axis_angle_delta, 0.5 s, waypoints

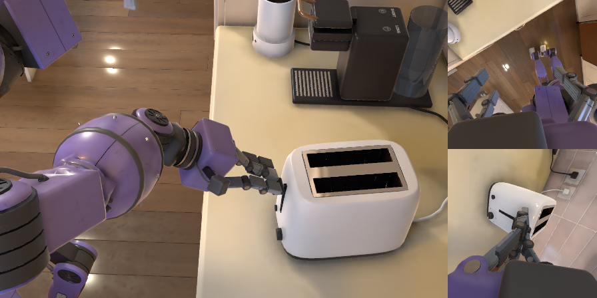R 606 77 1069, 72 39 -57, 50 27 82, 0. L 335 242 1292, 0 0 -100, 0 -100 0, 128. Camera 703 -539 1843, -18 63 -75, 96 29 1

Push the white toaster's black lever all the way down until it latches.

right position: 0.0 0.0 -5.1; rotation: 0.23 -0.93 0.28 0.1; gripper: 0.0
left position: 0.0 0.0 0.0
